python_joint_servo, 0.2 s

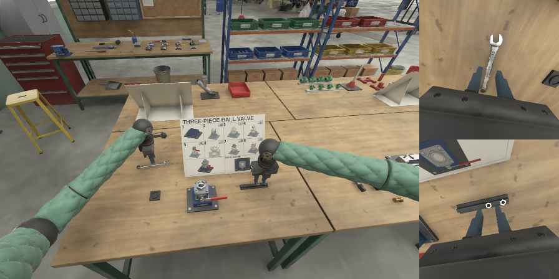R joints 56 54 -82 115 64 -81 -124, 634 -239 56, -1 0 -100, 11 -99 0, 28. L joints 31 36 -34 96 46 -103 135, 773 303 52, 0 0 -100, -97 -23 0, 30. Torso joints 849. Base. Head 0 42. Camera 148 -1 764, 74 0 -68, 0 -100 0
right.servo_j([0.986, 0.938, -1.424, 2.010, 1.118, -1.416, -2.173])
right.gripper.move(0.028)
left.servo_j([0.548, 0.621, -0.594, 1.677, 0.805, -1.792, 2.354])
left.gripper.move(0.030)
torso.move(0.849)
base.move(0.000, 0.000, 0.000)
head.move(-0.001, 0.733)

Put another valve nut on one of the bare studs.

right.servo_j([0.986, 0.935, -1.424, 2.010, 1.117, -1.418, -2.169])
head.move(-0.001, 0.732)
